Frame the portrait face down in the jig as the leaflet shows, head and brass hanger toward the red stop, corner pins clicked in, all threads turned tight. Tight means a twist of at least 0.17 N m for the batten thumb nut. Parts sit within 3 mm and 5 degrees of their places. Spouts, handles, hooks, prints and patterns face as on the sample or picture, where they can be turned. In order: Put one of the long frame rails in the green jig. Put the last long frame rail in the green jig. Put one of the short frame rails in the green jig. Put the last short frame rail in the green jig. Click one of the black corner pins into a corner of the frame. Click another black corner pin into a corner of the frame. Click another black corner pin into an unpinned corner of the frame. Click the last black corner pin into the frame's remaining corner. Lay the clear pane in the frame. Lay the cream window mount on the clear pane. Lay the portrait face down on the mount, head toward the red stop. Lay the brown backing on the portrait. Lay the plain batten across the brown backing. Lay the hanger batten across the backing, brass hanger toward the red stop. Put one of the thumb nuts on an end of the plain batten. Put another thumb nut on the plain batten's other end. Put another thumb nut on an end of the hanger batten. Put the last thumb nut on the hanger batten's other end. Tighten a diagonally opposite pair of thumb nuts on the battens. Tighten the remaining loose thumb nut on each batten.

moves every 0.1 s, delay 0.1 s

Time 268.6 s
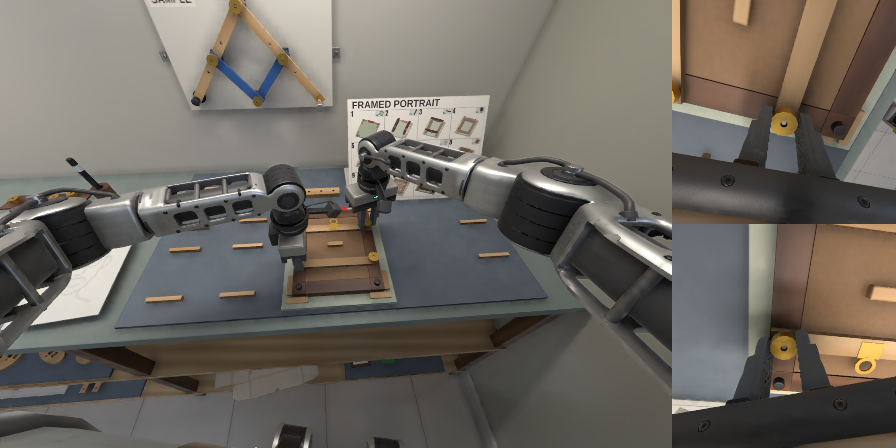C548 R523619353500600500404500473023e563549295 L481619324500600500499500400023e414559296 E506548

R500500501500560499500 L500500500500558501500
R500500501500561499500 L500500500501558500500
R500500500500561500500 L500500500500559500500
R501500499500561500500 L500500500500559501500
R501500499500561499500 L500500500501558500500
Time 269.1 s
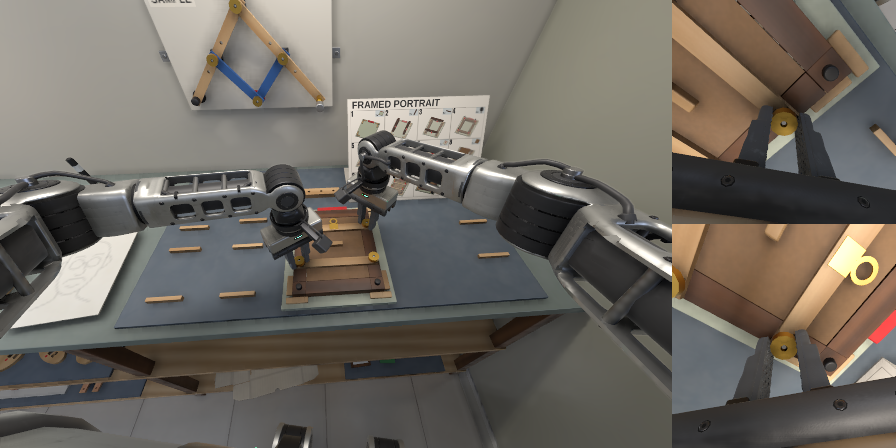C548 R522619353500600500433500574023e563549295 L481619324500600500412500453023e414554299 E506548

R500500500500560500500 L500500500501558500500
R500500500500560500500 L500500500501559500500e501489504
R500500500500561500500 L500500500500559500500
R500500500500548500500e499505498 L500500500500546500500
R500500500500524500500 L500500500501523500500
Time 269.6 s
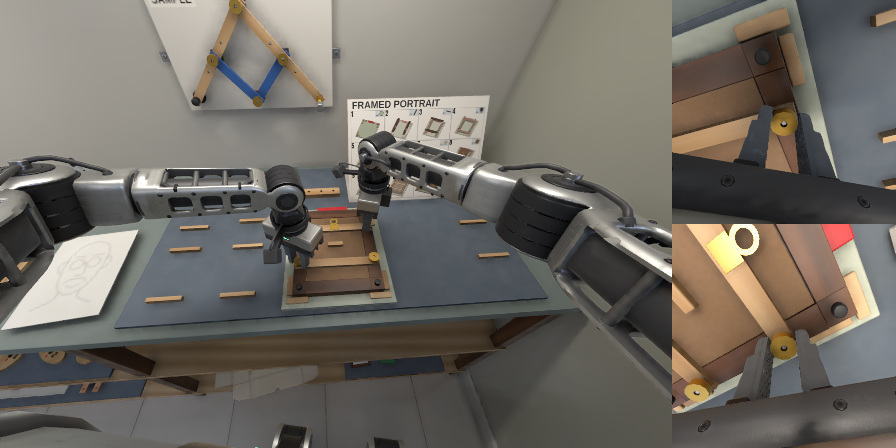C548 R523619353500600500536500593023e563551295 L481619324500600500416500555023e414549300 E506548

hold
hold
R499500500500500500511 L500500501500500500510
R499500499500496500500
R499500499500477500500
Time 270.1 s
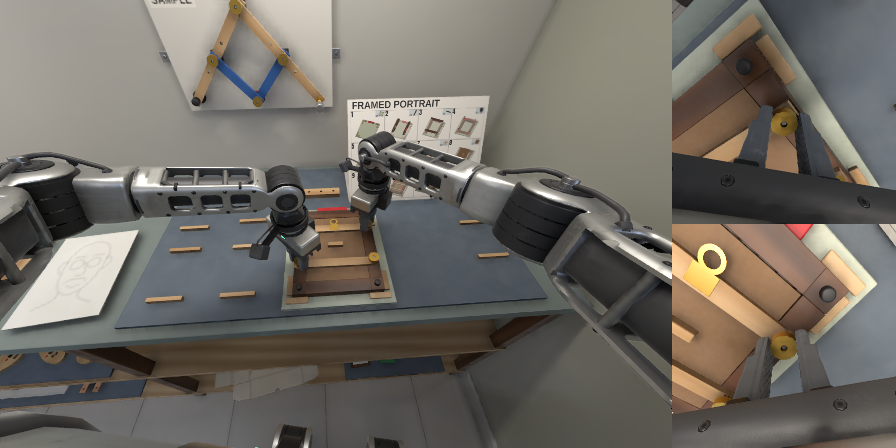C548 R523619353500600500555500584023e562552294 L481619324500600500429500571032e414549301 E506548

R500500500500456500500 L500500500501495500500
R500500501500445500500 L500500500501475500500
R500500500500443500500 L500500500500454500500
R500500500500443500500 L500500500500443500500
R500500500500443500500 L500500500500441500500
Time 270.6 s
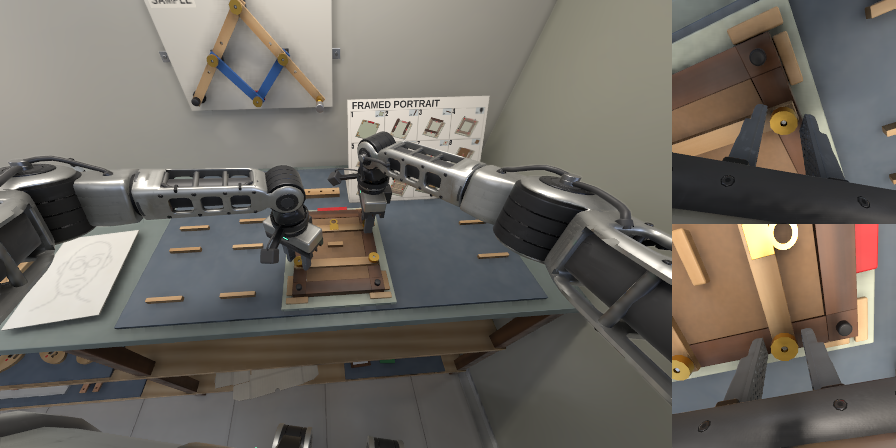C548 R522619353500600500484500599034e562551295 L481619324500600500410500543033e414550300 E506548

R500500500500443500500 L500501500500440500500
R500500500500443500500 L500501500500440500500e500506498
R500500500500443500500 L500500500500440500500
R500500500500443500500 L500500500500441500500
R500500500500443500500 L500500500500441500500
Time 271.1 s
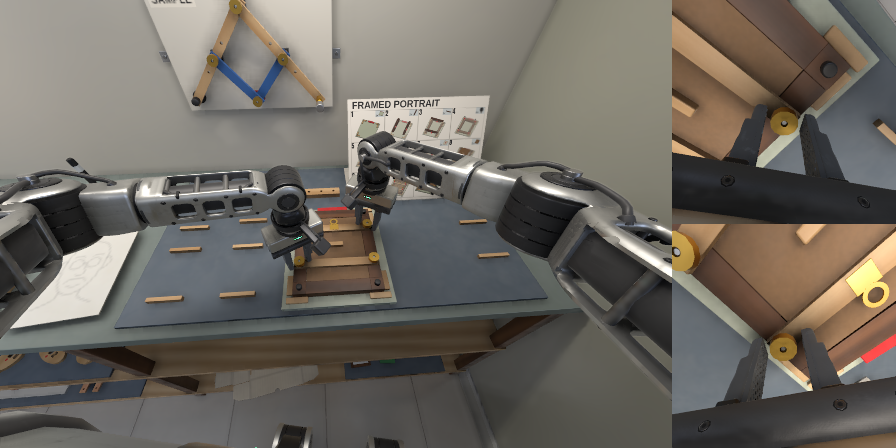C548 R522619353500600500407500536034e562550295 L481619324500600500420500439033e414554298 E506548

R500500500500443500500 L500500500500440500500
R500500500500443500500 L500500500500440500500
R500499500500443500500 L500500500500441500500
R500499500500443500500 L500500500501441500500e500508496
R500500500500443500500 L500501500501440500500
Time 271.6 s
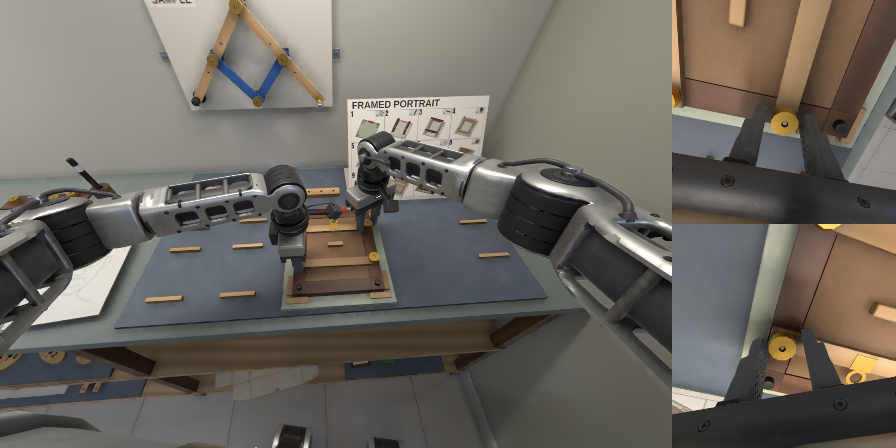C548 R522619353500600500422500437034e562549295 L481619324500600500517500401033e415560296 E506548

R500501500500443500500 L500500500500440499500
R500500501500443500500 L500500500500440499500
R500500500500443500500 L500500500500441500500
R500500500500443500500 L500501500500441500500e503509496
R500500500500443500500 L500500500500440500500
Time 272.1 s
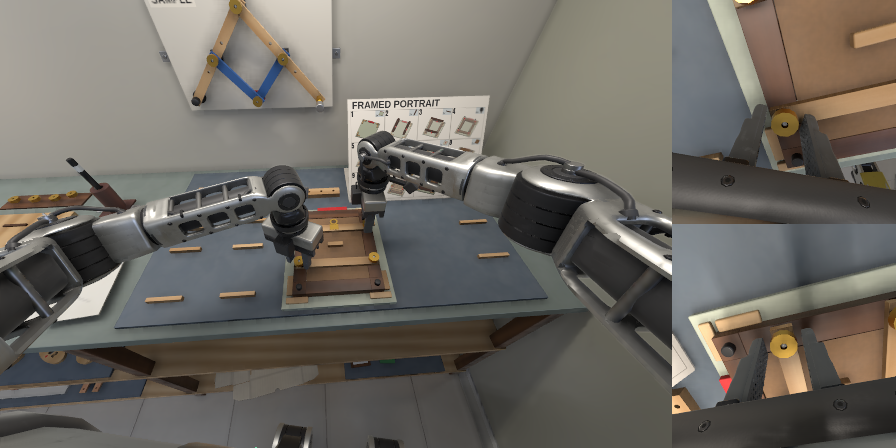C548 R522619353500600500515500401034e563548295 L481619324500600500595500469033e416566293 E506548

R500500500500443500500 L500500500500440500500
R500500500499443500500 L500500500500441500500
R501500500500443500500 L500500500500441500500
R500500500500443500500 L500500500500440499500
R500500500500447500500 L500501500501444500500e504511493
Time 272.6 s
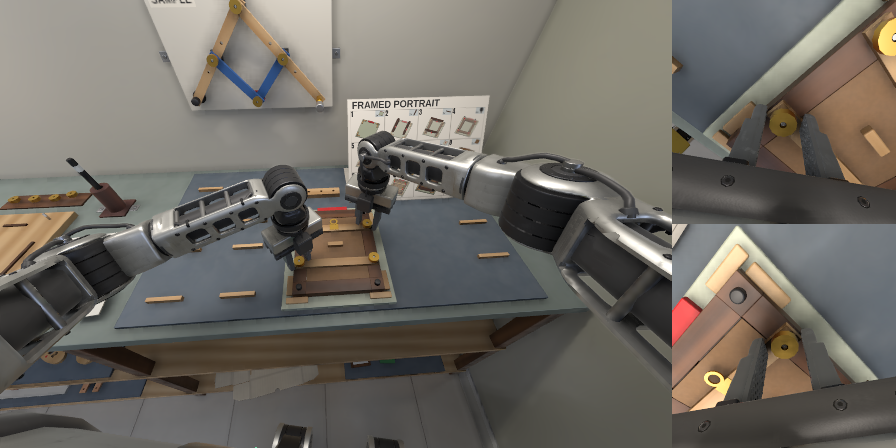C548 R522619353500600500593500463034e563547296 L481619324500600500571500570033e418572290 E506548

R499500500500467500500 L500501500501465500500
R500500500500487500500 L500500500500487500500
hold
hold
R501500500500501500466 L500500500500500500466
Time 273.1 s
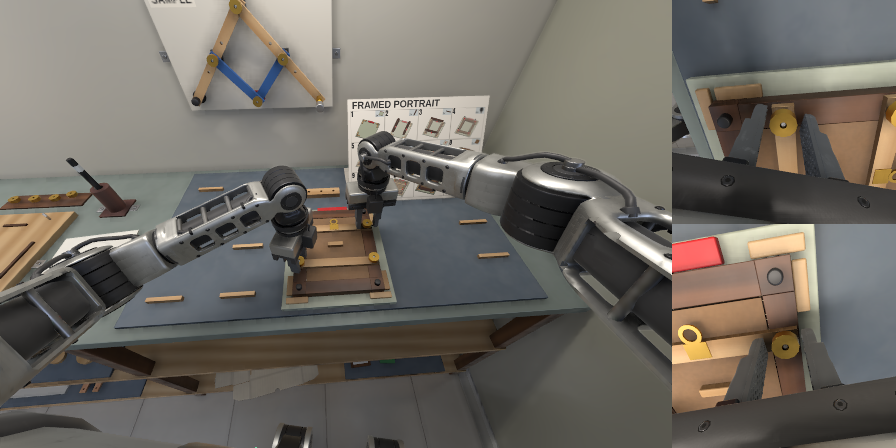C548 R522619353500600500599500514034e563547296 L481620324500600500525500597033e419575288 E506548

R501500501500505500500 L500500500500504500500
R500500501500524500500 L500500500500524500500
R500500500500546500500 L500500500500545500500
R500500500500558500500 L500500500500556500500
R500500500500560500500 L500500500500558500500
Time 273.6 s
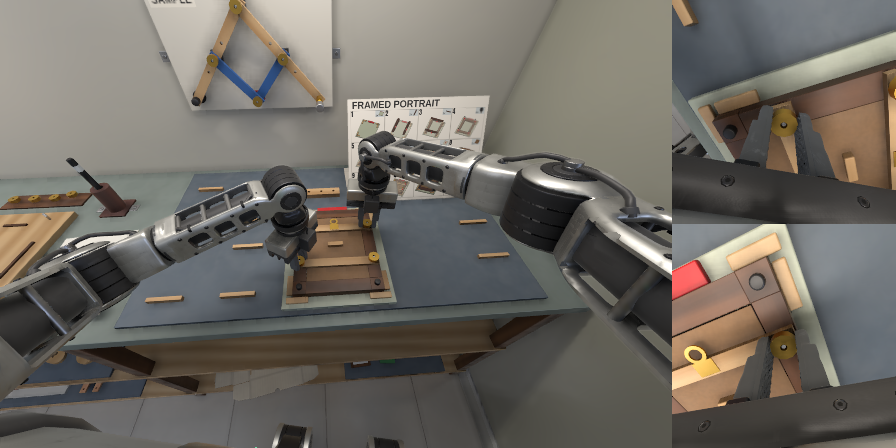C548 R523619353500600500598500479023e563547296 L481620324500600500555500583022e418573289 E506548

R500500500500560500500 L500500500500558500500
R500500500500560500500 L500500500500557500500e495485508
R500500500500560500500 L500500500500558500500
R500500500500560500500 L500500500500558500500
R500500500500560500500 L500500500500558500500
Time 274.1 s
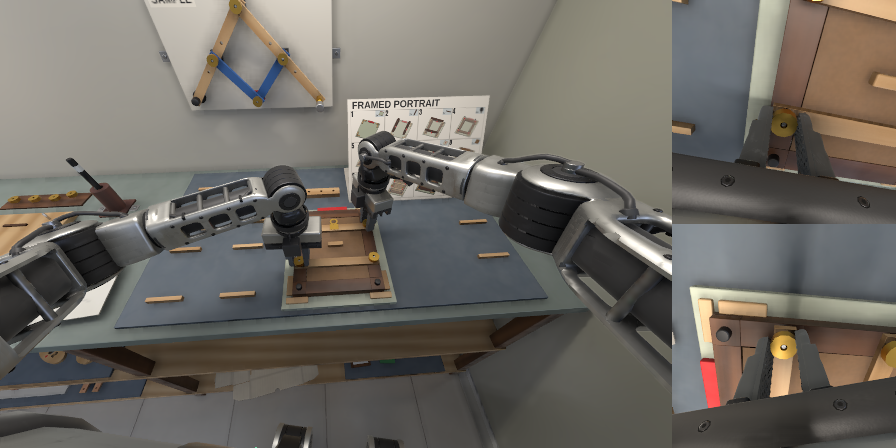C548 R523619353500600500526500404023e562548295 L481620324500600500600500492022e416566293 E506548

R500500499500558500500 L500500500500555500500
R500500499500544500500 L500500500500542500500
R500500500500529500500 L500500500500528500500
R500500500500522500500 L500500500500521500500
R500500500500520500500 L500500500500519500500
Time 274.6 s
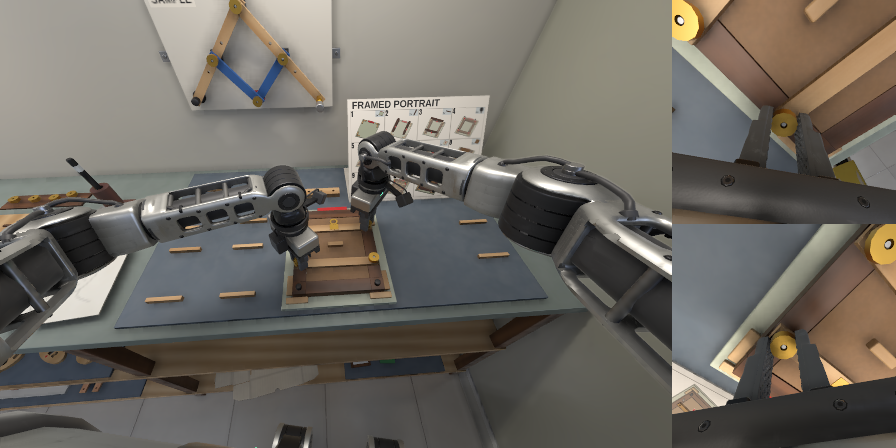C548 R523619353500600500443500418023e563548295 L481620324500600500561500421022e415562295 E506548

R500500500500519500500 L500500500500519500500
R500500500500522500500 L500500500500521500500
R500500500500536500500 L500500500500534500500e499491504
R500500500500551500500 L500500500500549500500
R500500500500558500500 L500500500500556500500
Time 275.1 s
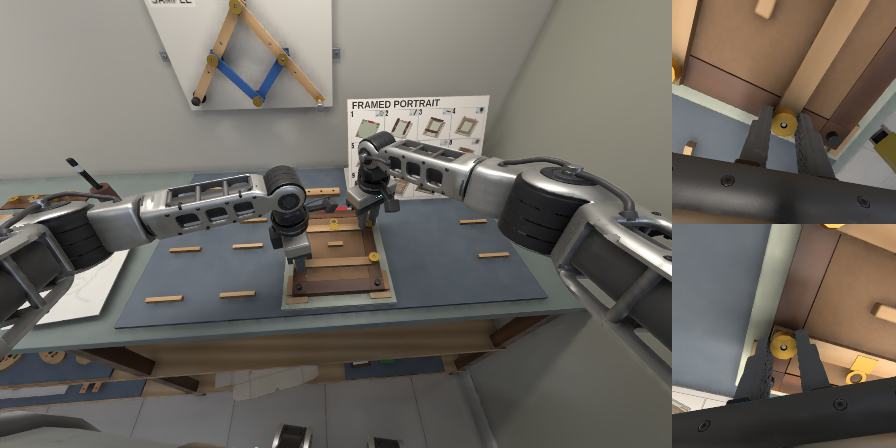C548 R523619353500600500412500452023e563549295 L481620324500600500521500402022e415560296 E506548

R500500500500556500500 L500500500500558500500
R500500500500536500500 L500499500500558500500
R500500500500515500500 L500499500500555500500
L500499500500538500500
L500499501501521500500
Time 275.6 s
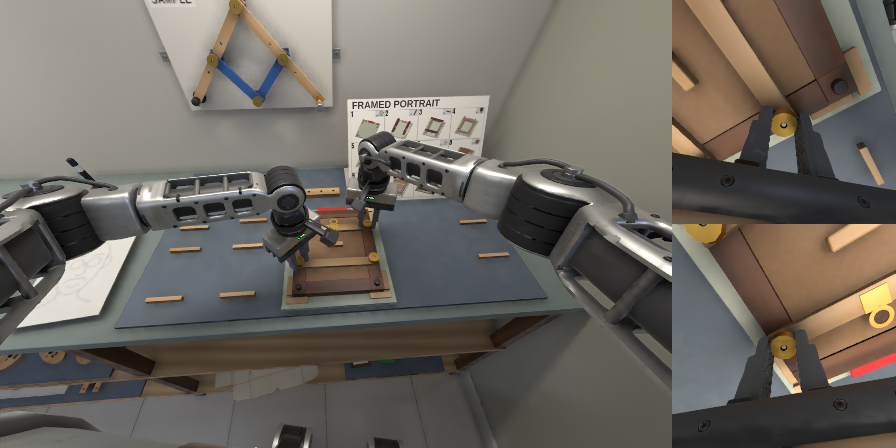C548 R523619353500600500403500523022e563549295 L481620324500600500427500432022e414556298 E506548

L500499501501512500500
L500499501500511500500
L500499500500511500500
L500499500500512500500
L500499500500518500500e500494502
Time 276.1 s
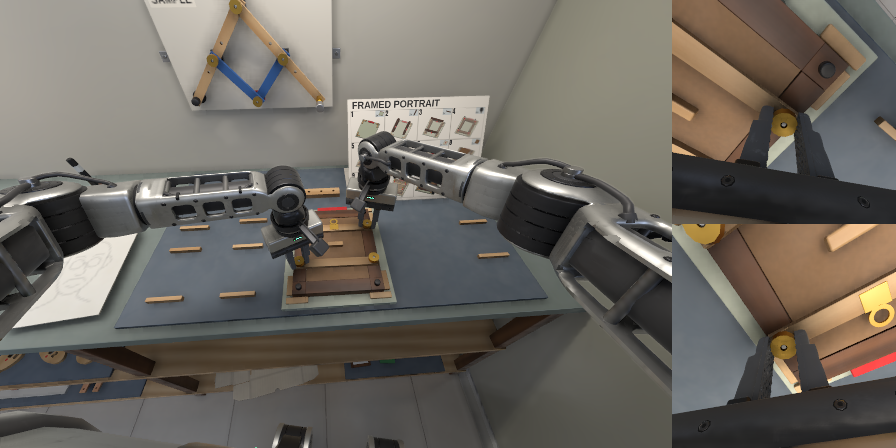C548 R523619353500600500403500523022e563549295 L481620324500600500412500453022e414555298 E506548

L500499500500525500500
L500500500500529500500
L500500500500529500500
L501499500500519500500
L501499500500509500500
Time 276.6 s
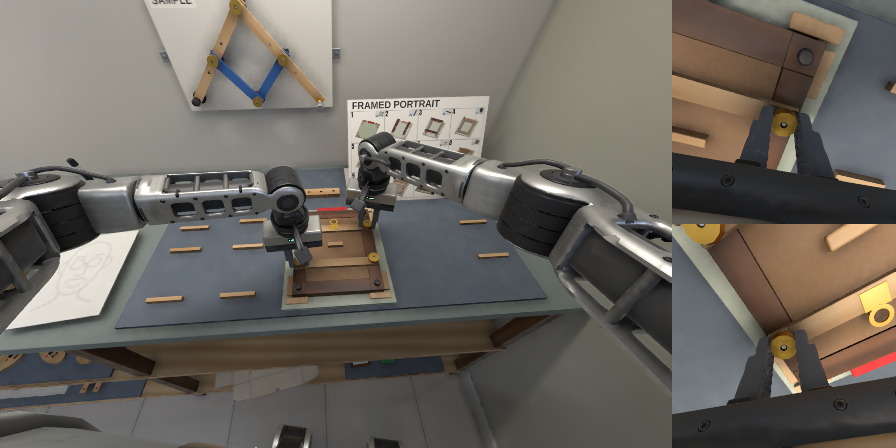C548 R523620353500600500403500523022e562549295 L481620324500600500400500491022e414553299 E506548

hold
hold
R500500500500501500514 L501500500500503500514
hold
L499500500
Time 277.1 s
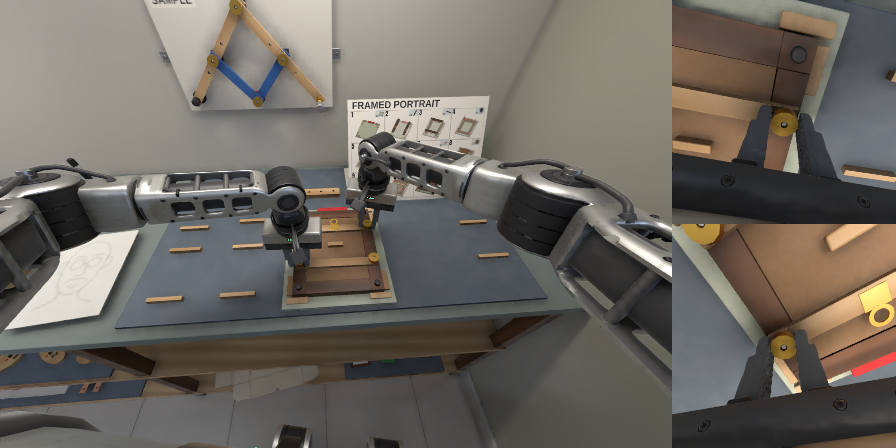C548 R523620353500600500403500524031e563549295 L481620324500600500400500498036e415552299 E506548

hold
hold
hold
R500493500500500500514 L500494500500500500514
R500485500500499500500 L500486500
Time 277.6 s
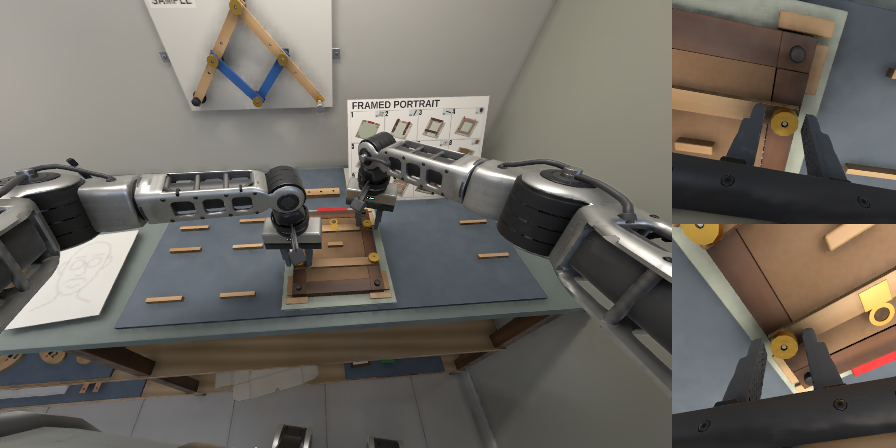C548 R523620353500600500403500524036e563549295 L481620324500600500400500499036e414552299 E506548

R504473498500498500500 L498476499500499500500
R510467494500496500500 L494470498500496500500
R523471486500489500500e538490496 L481472494500490500500
R536481478500483500500 L467478490500483500500
R543487474499480500500 L458484487500479500500
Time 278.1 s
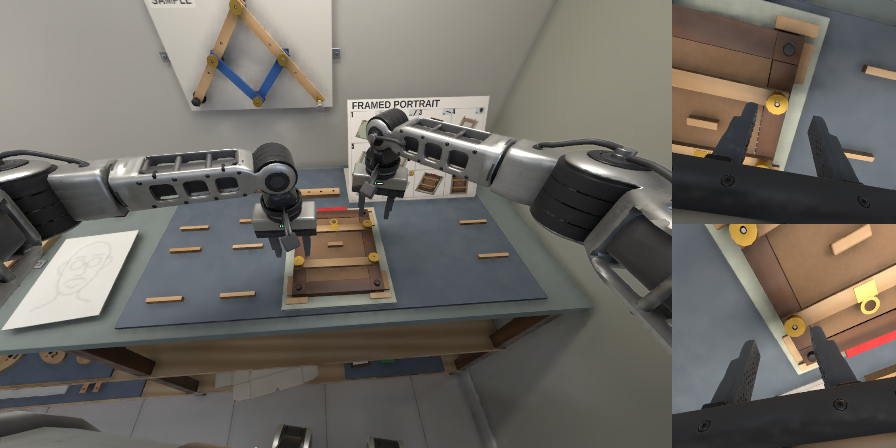C548 R527607350500600501401500516050e573543295 L477608323500600500400500492050e410547298 E506548

R544489474499479500500 L456487486500478500500
R541491475499480500500 L459490486500479500500e466487472
R537492478500482500500 L465491489500482500500
R527493484500486500500 L475493492499487500500
R518496489499491500500 L483496495499492500500
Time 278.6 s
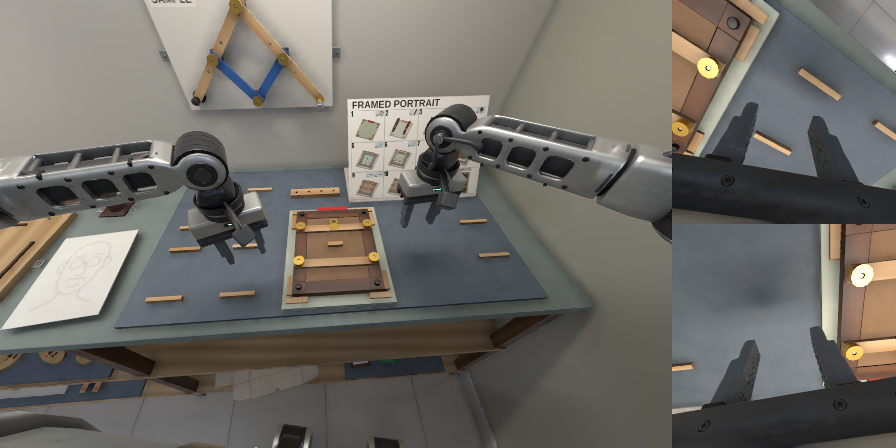C548 R549600337500600501402500480050e598540285 L456600317500600501410501456050e391541284 E506548

R509498495 L491499497499496500500
hold
R500500500
hold
hold
hold
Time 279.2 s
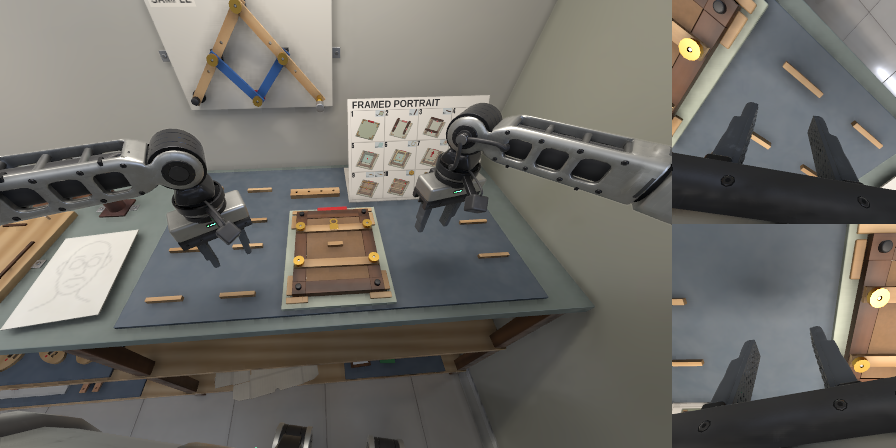C548 R554599334500600500404500473050e603539281 L451599315500600500414500449050e388540281 E506548

R499501500
hold
hold
hold
hold
hold
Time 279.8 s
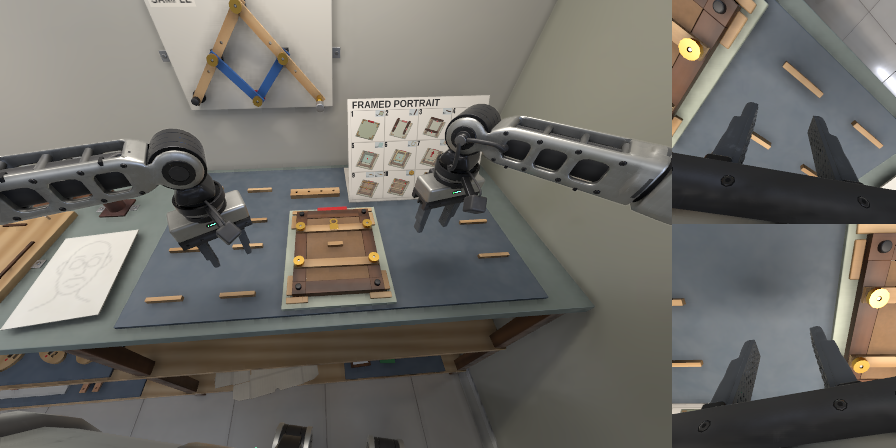C548 R554599334500600500404500473050e603540282 L451599315500600500414500449050e388540281 E506548

hold
hold
hold
hold
hold
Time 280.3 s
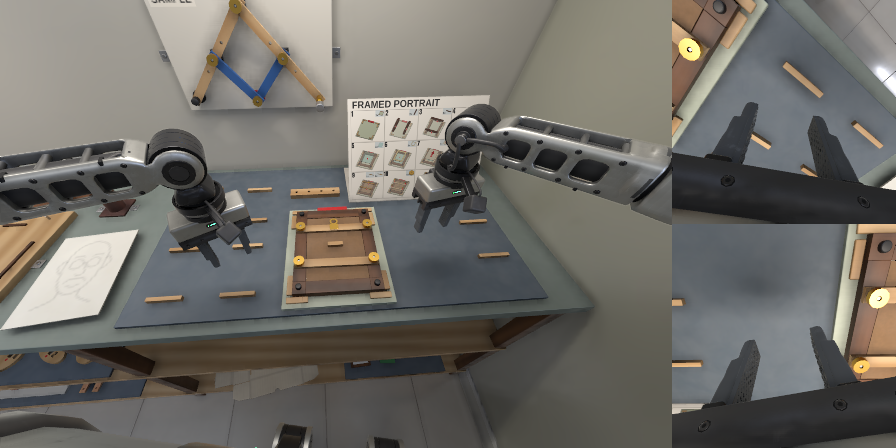C548 R554599334500600500404500473050e603540282 L451599315500600500414500449050e388540281 E506548

done
